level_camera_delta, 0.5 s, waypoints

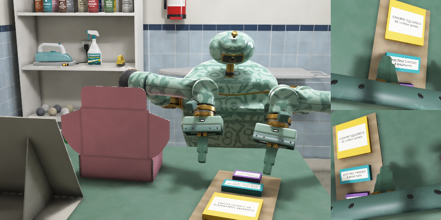R 105 414 1119, -7 84 -53, -95 10 28, 0. L 278 423 1055, -28 85 -46, -91 -8 40, 0. Base. Camera 500, 0 24 97, 100 0 0

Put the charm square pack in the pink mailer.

R499502398500501499500 L500503397501501499501 B500500500
